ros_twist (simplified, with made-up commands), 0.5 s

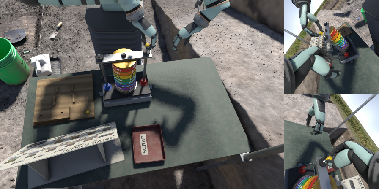R 412 150 1070, 0 -1 -100, 67 74 0, 7, tips 13 29 104, 17 50 105, 4 49 105. L 370 300 1022, 0 -1 -100, -47 88 -1, 36, tips 13 -15 104, 18 -63 105, 3 -64 105. Base. Camera 900 89 1587, -46 6 -89, 4 100 4

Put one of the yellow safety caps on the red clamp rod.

right_twist: {linear: {x: 0.002, y: 0.000, z: -0.016}, angular: {x: 0.01, y: 0.00, z: 0.00}}
right_gripper: {position: 0.000}
right_thumb: {thumb_x: 0.000, thumb_y: 0.000, thumb_z: 0.000}
right_index: {index_x: 0.000, index_y: 0.000, index_z: 0.000}
right_middle: {middle_x: 0.000, middle_y: 0.000, middle_z: 0.000}
left_twist: {linear: {x: 0.000, y: 0.000, z: 0.000}, angular: {x: 0.00, y: 0.00, z: 0.00}}
left_gripper: {position: 0.037}
left_thumb: {thumb_x: 0.000, thumb_y: 0.000, thumb_z: 0.000}
left_index: {index_x: 0.000, index_y: 0.000, index_z: 0.000}
left_middle: {middle_x: 0.000, middle_y: 0.000, middle_z: 0.000}
cmd_vel: {linear: {x: 0.000, y: 0.000}, angular: {z: 0.000}}
